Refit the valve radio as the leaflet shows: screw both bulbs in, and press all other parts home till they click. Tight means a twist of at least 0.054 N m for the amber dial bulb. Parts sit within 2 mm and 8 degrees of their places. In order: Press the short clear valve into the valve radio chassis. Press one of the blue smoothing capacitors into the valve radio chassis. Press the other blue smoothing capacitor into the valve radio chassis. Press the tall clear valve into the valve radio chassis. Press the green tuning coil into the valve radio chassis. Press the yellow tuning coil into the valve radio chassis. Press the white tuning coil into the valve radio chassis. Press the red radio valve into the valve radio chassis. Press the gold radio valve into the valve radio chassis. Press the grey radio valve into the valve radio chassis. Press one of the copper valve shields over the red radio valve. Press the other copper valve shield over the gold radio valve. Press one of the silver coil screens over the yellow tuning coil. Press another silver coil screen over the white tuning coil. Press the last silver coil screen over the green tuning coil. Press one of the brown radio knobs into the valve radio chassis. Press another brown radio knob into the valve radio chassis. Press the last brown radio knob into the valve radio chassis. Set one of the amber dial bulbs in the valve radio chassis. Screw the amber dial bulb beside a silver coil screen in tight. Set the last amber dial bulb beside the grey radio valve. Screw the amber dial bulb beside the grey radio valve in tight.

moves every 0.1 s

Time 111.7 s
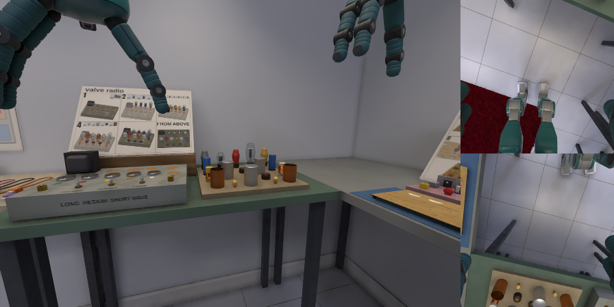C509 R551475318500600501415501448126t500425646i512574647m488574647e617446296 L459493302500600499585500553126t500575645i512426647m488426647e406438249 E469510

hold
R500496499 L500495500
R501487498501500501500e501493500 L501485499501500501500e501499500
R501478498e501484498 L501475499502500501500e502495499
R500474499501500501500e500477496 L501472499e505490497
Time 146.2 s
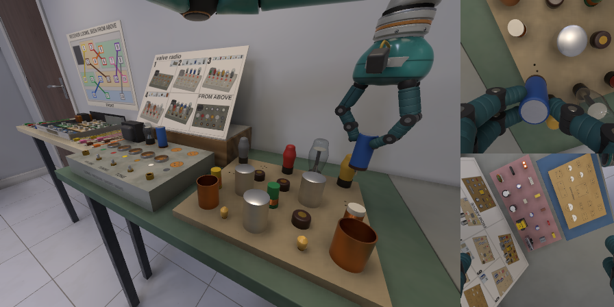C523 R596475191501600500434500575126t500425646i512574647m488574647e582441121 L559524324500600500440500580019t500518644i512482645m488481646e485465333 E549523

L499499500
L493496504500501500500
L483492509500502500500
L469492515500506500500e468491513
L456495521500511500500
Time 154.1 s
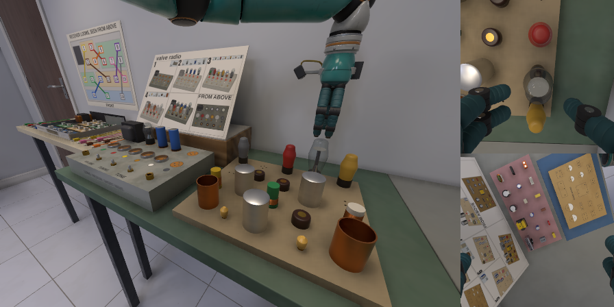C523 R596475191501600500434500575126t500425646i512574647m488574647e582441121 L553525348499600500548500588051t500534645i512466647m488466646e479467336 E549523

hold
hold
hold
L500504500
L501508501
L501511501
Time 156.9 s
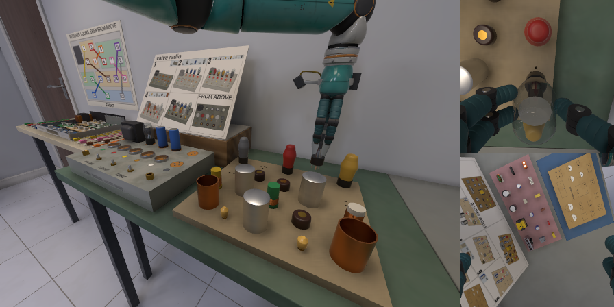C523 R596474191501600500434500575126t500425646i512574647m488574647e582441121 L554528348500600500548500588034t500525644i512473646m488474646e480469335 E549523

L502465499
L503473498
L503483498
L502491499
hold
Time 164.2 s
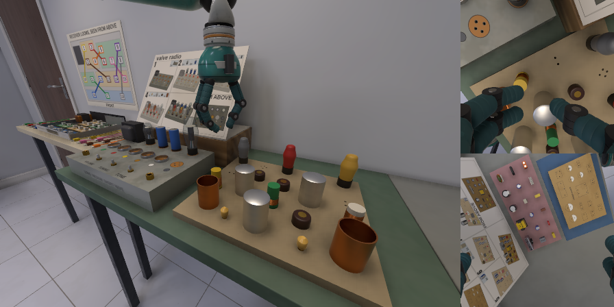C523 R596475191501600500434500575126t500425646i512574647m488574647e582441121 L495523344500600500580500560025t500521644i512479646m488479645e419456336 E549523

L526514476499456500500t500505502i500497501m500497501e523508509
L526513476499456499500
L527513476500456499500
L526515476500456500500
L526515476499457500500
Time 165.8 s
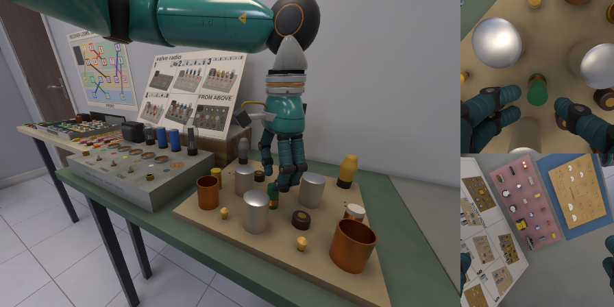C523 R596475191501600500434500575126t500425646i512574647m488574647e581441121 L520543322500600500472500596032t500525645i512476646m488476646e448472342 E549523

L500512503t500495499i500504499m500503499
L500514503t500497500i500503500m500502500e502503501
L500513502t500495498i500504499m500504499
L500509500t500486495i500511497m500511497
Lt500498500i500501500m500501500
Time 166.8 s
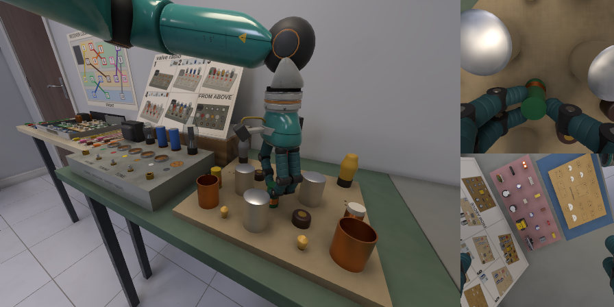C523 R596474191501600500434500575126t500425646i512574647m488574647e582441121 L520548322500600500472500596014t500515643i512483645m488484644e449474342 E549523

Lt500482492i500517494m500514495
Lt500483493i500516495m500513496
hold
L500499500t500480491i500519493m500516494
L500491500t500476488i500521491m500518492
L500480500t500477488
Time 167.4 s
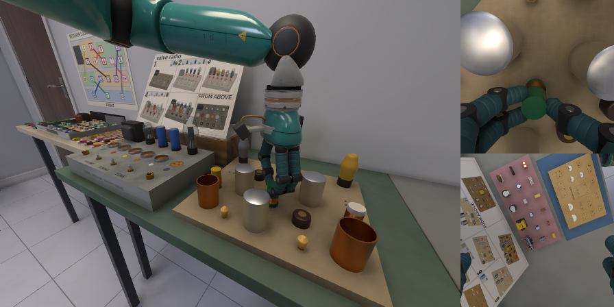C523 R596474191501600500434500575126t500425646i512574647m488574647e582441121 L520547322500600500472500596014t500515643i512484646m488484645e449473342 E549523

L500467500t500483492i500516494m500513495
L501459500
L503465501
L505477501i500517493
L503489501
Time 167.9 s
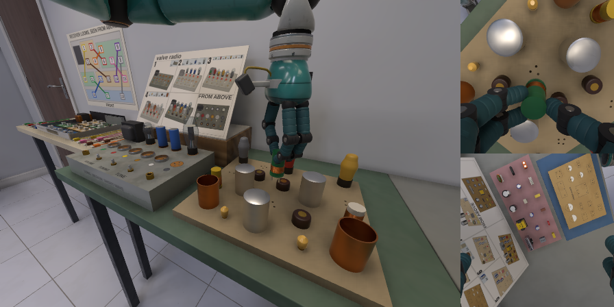C523 R596474191501600500434500575126t500425646i512574647m488574647e582441121 L521530323501600500472500596014t500515643i512483646m488484645e448465342 E549523

hold
hold
hold
L493495504
L482490509
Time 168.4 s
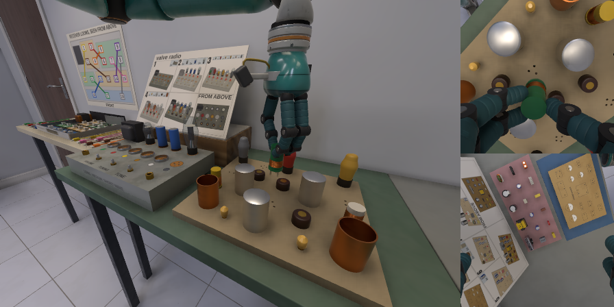C523 R596474191501600500434500575126t500425646i512574647m488574647e582441121 L519527324501600500472500596014t500515643i512483646m488484645e447464342 E549523

L466491517
L454495523
L448497526
L448499526
L448500526499500501500
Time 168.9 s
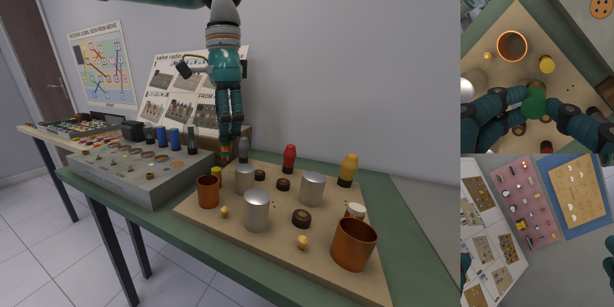C523 R596474191501600500434500575126t500425646i512574647m488574647e582441121 L493525337501600500472500596014t500515643i512483646m488484645e421456336 E549523

L447500526
L446500527
L447500527
L448500527500500500500
L447500527
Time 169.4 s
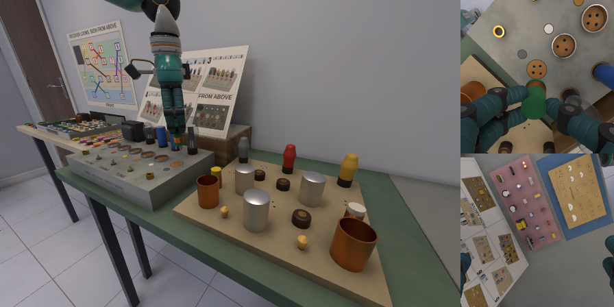C523 R596474191501600500434500575126t500425646i512574647m488574647e582441121 L463525352501600499472501596014t500515643i512483646m488484645e401444322 E549523

L447500527e480485476
L447500527500500500500
L448500526
L447500526
L447500527
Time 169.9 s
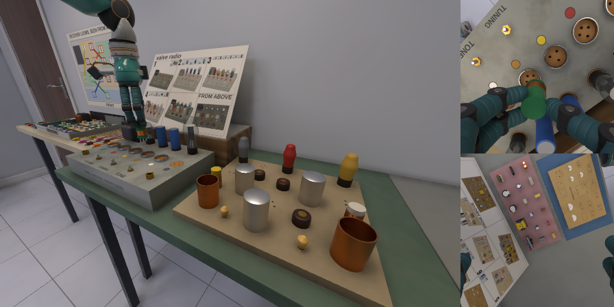C523 R596474191501600500434500575126t500425646i512574647m488574647e582441121 L434525366501600499472502596014t500515643i512483646m488484645e393437311 E549523

L448500527500500500500
L448501526
L449502526
L454505523
L461508519
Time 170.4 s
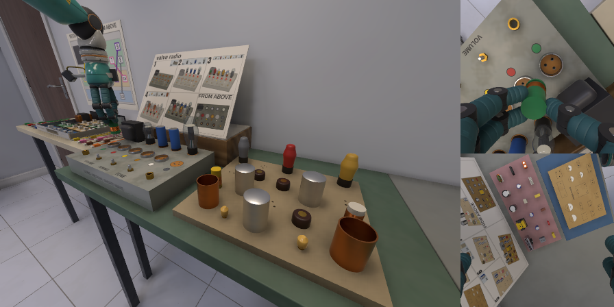C523 R596474191501600500434500575126t500425646i512574647m488574647e582441121 L406526380502600498472502596014t500515643i512483646m488484645e393438312 E549523

L476511512t500480490i500520491m500516493
L490513505t500483493i500517493m500513495
L497509502
Lt500483492
hold
hold
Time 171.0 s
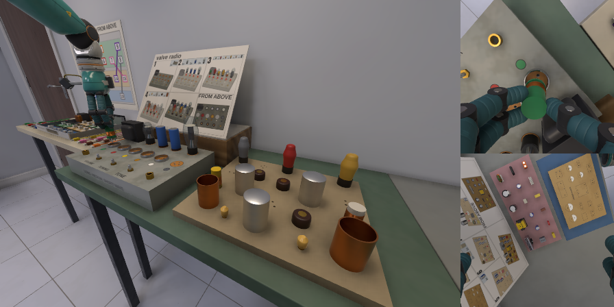C523 R596474191501600500434500575126t500425646i512574647m488574647e582441121 L402530382501600499472502596014t500515644i512483646m488484645e394441315 E549523

L500502500
L500505500
L500508500
L500509501
L500509500
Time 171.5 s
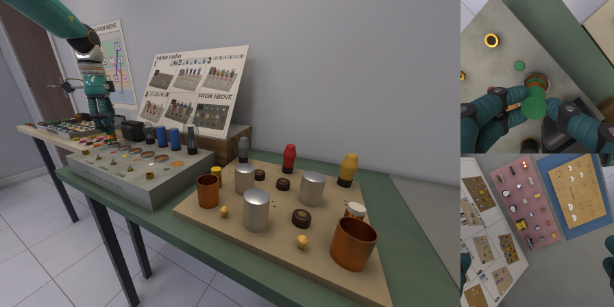C523 R596474191501600500434500575126t500425646i512574647m488574647e582441121 L402533382501600499472502596014t500515644i512483646m488484645e395442316 E549523

L500509500
L501508500
L500508500
L500508500
L500508500
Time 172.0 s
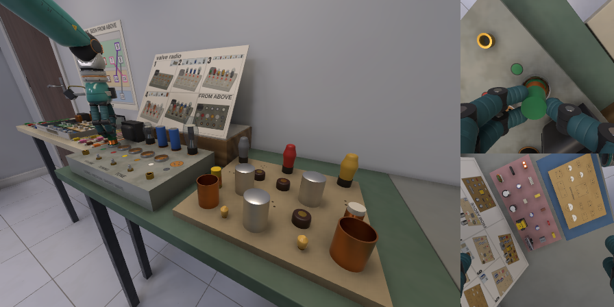C523 R596474191501600500434500575126t500425646i512574647m488574647e582441121 L402538382501600499472501596014t500515643i512483646m488484645e396443317 E549523

L500509499t500481491i500518492m500514494
L500512499t500479489i500521491m500517493
L500513500t500476487i500523490m500519492
L500512499t500474485m500520491
L500511499t500474486i500522491
L500509499
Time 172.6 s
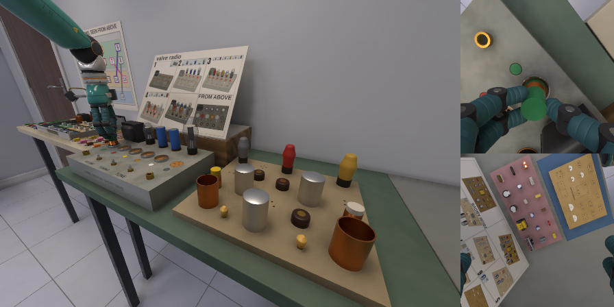C523 R596475191500600500434500575126t500425646i512574647m488574647e582441122 L402538383501600499472501596013t500514643i512484645m488485644e396444318 E549523

L500506499
L500503499
hold
hold
hold
L500501499
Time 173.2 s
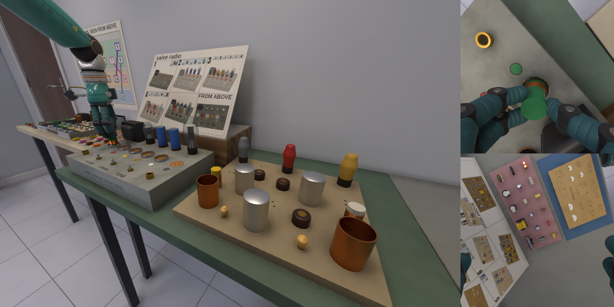C523 R596474191501600500434500575126t500425646i512574647m488574647e582441121 L402538383501600499472501596013t500515643i512484645m488485644e396443318 E549523

L500499499
L500499499
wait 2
Lt500486494i500512496m500510496
Lt500499500i500501500m500501500
Lt500501500i500499500m500499500
Lt500502500i500497500m500497500
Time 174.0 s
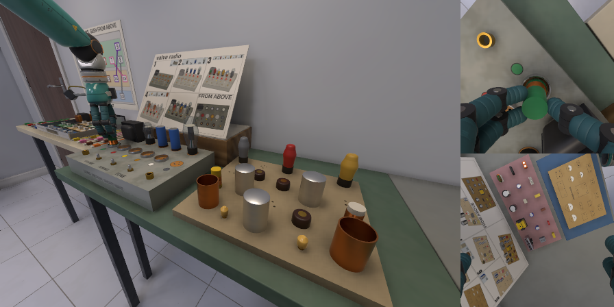C523 R596474191501600500434500575126t500425646i512574647m488574647e582441121 L402538382501600499472502596017t500517644i512483646m488483645e396443317 E549523

L500499499t500502500i500497500
L500497499
L500491500t500500499
L501483500t500501499i500498500m500498500
L509477496500502500500e493494490
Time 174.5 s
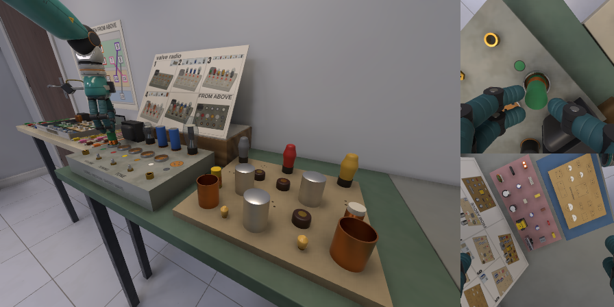C523 R596474191501600500434500575126t500425646i512574647m488574647e582441121 L402532382501600499472502596022t500519643i512479646m488481645e395442316 E549523

L520477490500505500500t500503501i500498500m500497501e491493488
L534482483500510500500t500504501i500497500m500497501
L545488476500517500500t500504502i500497501m500496501
L551495473500524500500m500497501
L551498474500528500500t500502501
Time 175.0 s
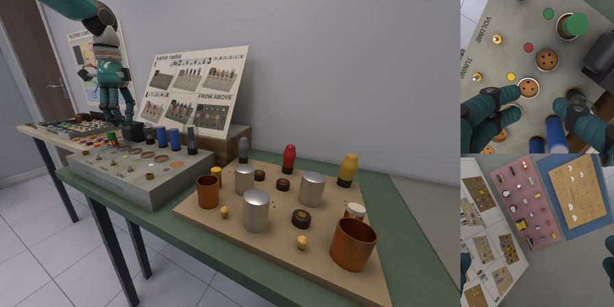C523 R596475191501600500434500575126t500425646i512574647m488574647e582441121 L425525371501600499503501600030t500524645i512476647m488477646e392437310 E549523

L552499474500529500500
L552499474500530500500t500501500
L552500474500530500500
L552500474500529500500
L552499473500530500500
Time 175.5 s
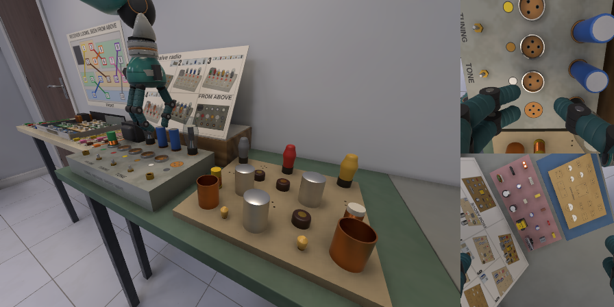C523 R596474191501600500434500575126t500425646i512574647m488574647e582441121 L453525356500600500557501582032t500525645i512476647m488476647e395440315 E549523

L551499474500530500500
L551500474500529500500
L550502474500528500500
L549508474500527499500
L546515476500524499500e534519524
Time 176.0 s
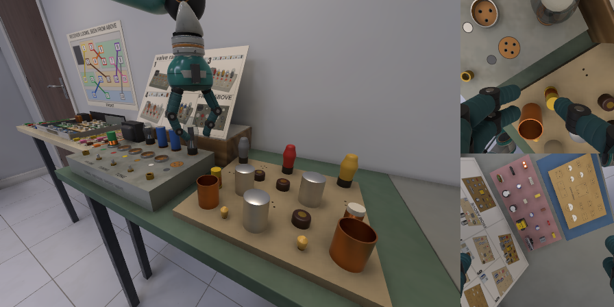C523 R596475191501600500434500575126t500425646i512574647m488574647e582441121 L481527342500600500591500541032t500525645i512476647m488476647e408450329 E549523

L535524483500516500500
L523530489500510500500
L511530493499505500500
L504521498
L500511500
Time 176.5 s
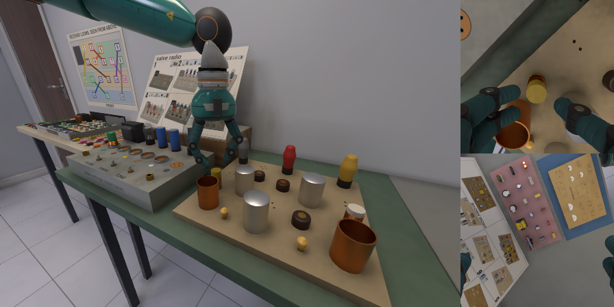C523 R596475191501600500434500575126t500425646i512574647m488574647e581441121 L490541338499600500596501528032t500525645i512476647m488476647e419459336 E549523

hold
hold
hold
L500504500
L501508500t500498500i500502500m500502500
L501512500t500495499i500504499m500504499
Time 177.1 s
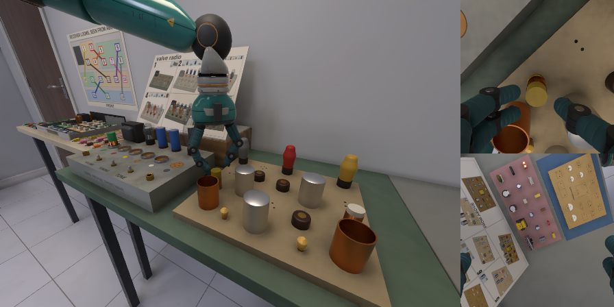C523 R596475191501600500434500575126t500425646i512574647m488574647e581441121 L490543338500600500596501528032t500525645i512476647m488476647e420460336 E549523

L501513501t500497500i500503500m500503500
L501512500t500495499i500505499m500504499
L500509500t500487496i500511497m500511497
Lt500497499i500503499m500502499
Lt500491497i500507498m500507498
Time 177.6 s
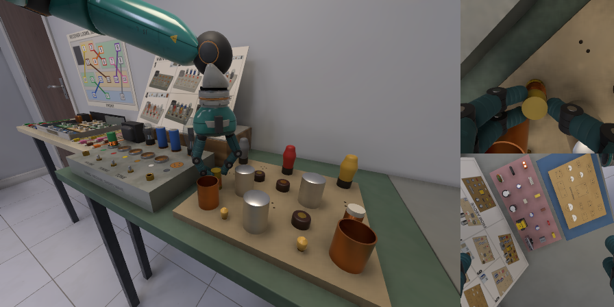C523 R596475191501600500434500575126t500425646i512574647m488574647e581441121 L490548338500600500596500528017t500517644i512483645m488483645e421462337 E549523

Lt500499500i500501500m500501500
Lt500486495i500511497m500511497
Lt500476488i500520492m500519492
Lt500472485i500523490m500522490
Lt500472485i500523490m500523490
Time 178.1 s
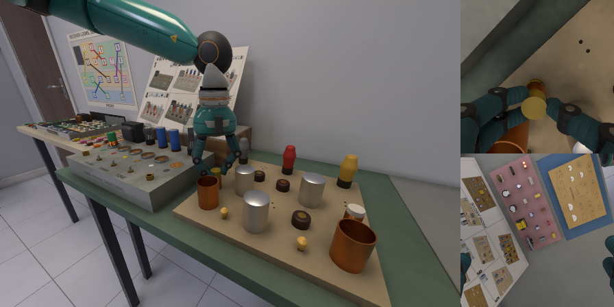C523 R596475191501600500434500575126t500425646i512574647m488574647e581441121 L490548338500600500596500528014t500515643i512484645m488484645e421462337 E549523

hold
hold
L500491500
L500479500
L500467500
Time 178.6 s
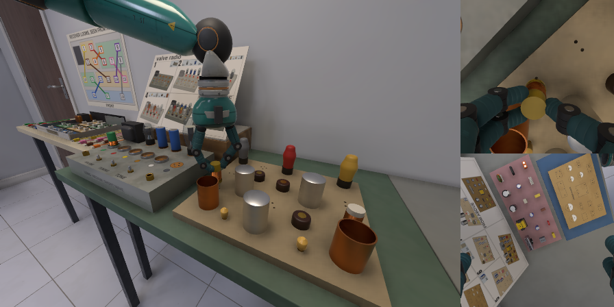C523 R596475191501600500434500575126t500425646i512574647m488574647e581441121 L490542338500600500596500528013t500514643i512484645m488484645e420460336 E549523

L500460499
L501465497
L501477495
L501489497500500500500
hold
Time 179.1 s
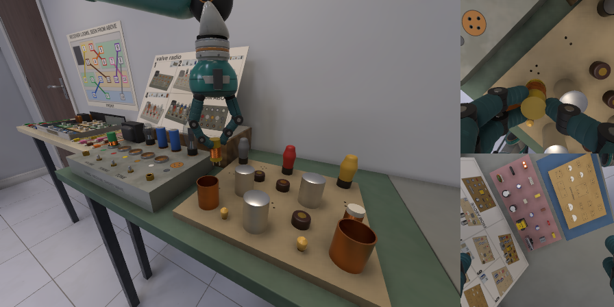C523 R596475191501600500434500575126t500425646i512574647m488574647e581441121 L491529336500600500596500528013t500514643i512484645m488484645e417455335 E549523

L500500499
hold
L499500501
L491500505500499500500
L481499510500496500500
L469498516500486500500
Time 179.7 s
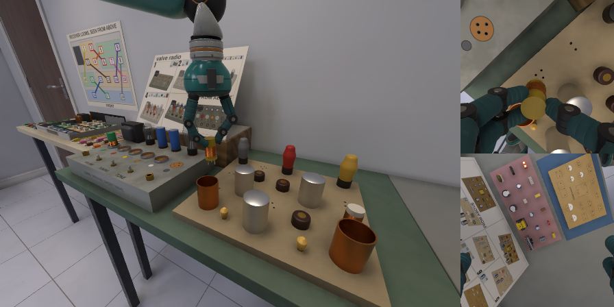C523 R596475191501600500434500575126t500425646i512574647m488574647e581441121 L487529338500600500595500531013t500514643i512484645m488484645e414453333 E549523

L459497521500475500500
L454497523499466500500
L453498524499462500500
L453498524499460500500
L454497524499460500500
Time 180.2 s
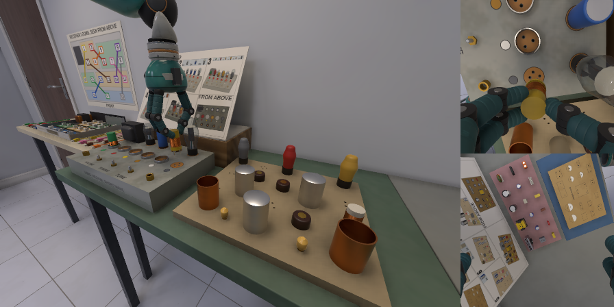C523 R596475191501600500434500575126t500425646i512574647m488574647e581441121 L465527349500600499565501576013t500514643i512484645m488484645e399443320 E549523

L454497524499460501500e484490480
L453498524500460501500e487493483
L453499524500461500500
L453499524500463500500
L459503521500473500500
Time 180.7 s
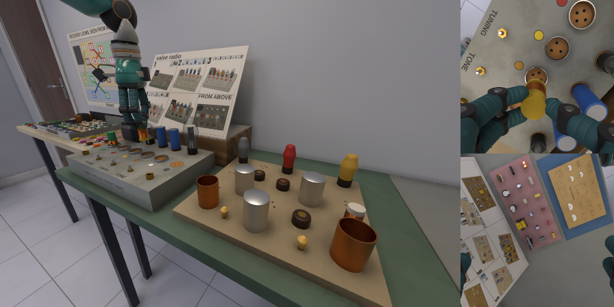C523 R596474191501600500434500575126t500425646i512574647m488574647e582441121 L436526364501600498487502599013t500514643i512484645m488484645e392438311 E549523

L467506517500484500500
L480510510500493500500
L492512505
L498508501
hold
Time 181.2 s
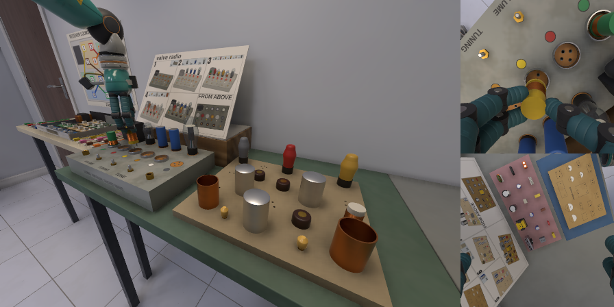C523 R596474191501600500434500575126t500425646i512574647m488574647e582441121 L426530369502600498472502596013t500514643i512484645m488484645e393438311 E549523

hold
L500500500
L500501500
L500503500
L500505500
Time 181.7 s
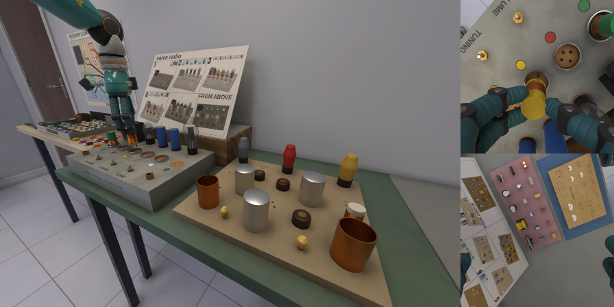C523 R596474191501600500434500575126t500425646i512574647m488574647e582441121 L426531369501600499472502596013t500514643i512484645m488484645e393438311 E549523

L500507501
L500509501
L501509500
L501509500
L500509500
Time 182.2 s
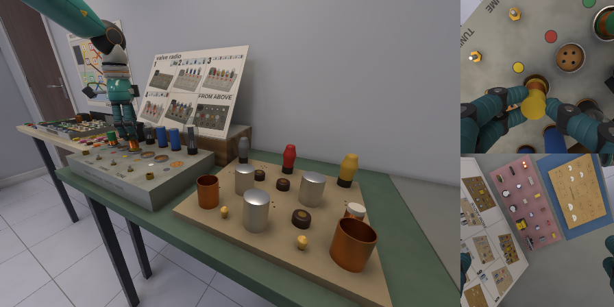C523 R596474191501600500434500575126t500425646i512574647m488574647e582441121 L426536369501600499472502596013t500514643i512484645m488484645e394439313 E549523

L500508500
L500508500
L500508500
L500510499
L500513500
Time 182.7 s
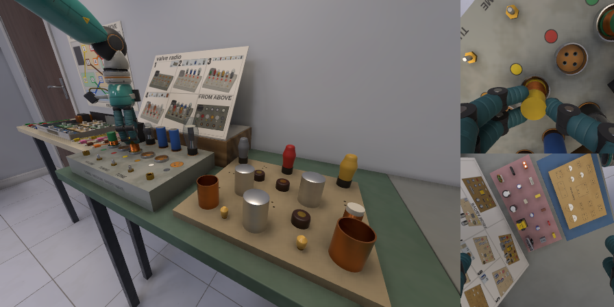C523 R596475191501600500434500575126t500425646i512574647m488574647e581441122 L426538370501600499472501596013t500514643i512484645m488484645e394440315 E549523

L500513500499500500500
L500513499
L500512499
L500510499
L500507499
L500504499
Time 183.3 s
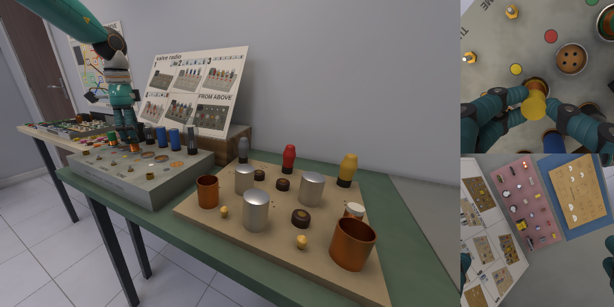C523 R596475191501600500434500575126t500425646i512574647m488574647e582441122 L426538370501600499472502596013t500514643i512484645m488484645e394440315 E549523

L500504499
hold
hold
L500501499
L500499499
L500499499
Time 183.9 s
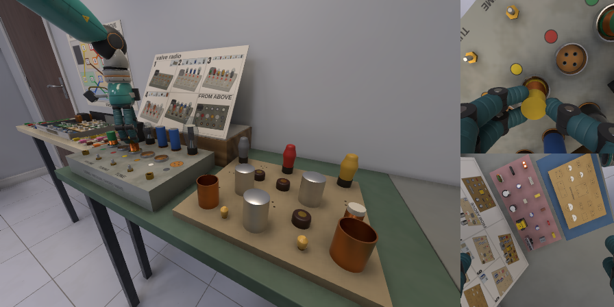C523 R596474191501600500434500575126t500425646i512574647m488574647e582441121 L426538369501600498472502596013t500515643i512484645m488484645e394440314 E549523

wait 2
Lt500486494i500512496m500512496
L500500499t500499500i500500501m500500501
Lt500501500i500499500m500499500
L500500499t500502500i500497500m500497500
L500500499t500503499i500496499m500496499
L500497499
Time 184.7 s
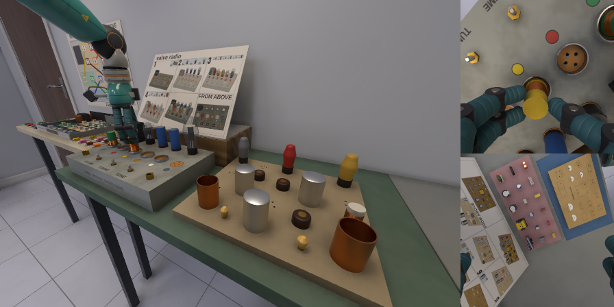C523 R596474191501600500434500575126t500425646i512574647m488574647e582441121 L426538369501600498472502596021t500519644i512481646m488481645e394440314 E549523

L500490500i500498500
L502482500t500501500i500498500m500498500
L511477495500501500500t500501500e495497493
L523478488500504500500t500503501i500498501m500498501
L537485481500509500500t500504501i500498501m500497501
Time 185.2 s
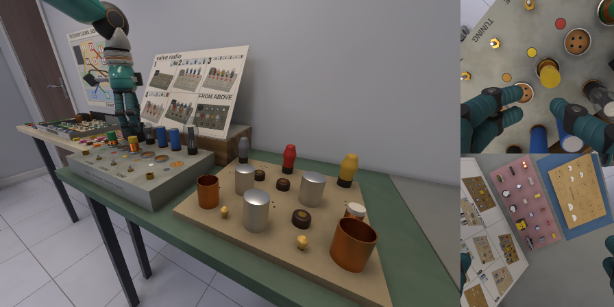C523 R596474191501600500434500575126t500425646i512574647m488574647e582441121 L434527365502600499477502597026t500521644i512478646m488478646e392438311 E549523

L548493475500514500500t500504502i500498501
L553499472500520500500t500503501
L554502472500525500500
L554503472500528500500i500499500
L553503472500529500500
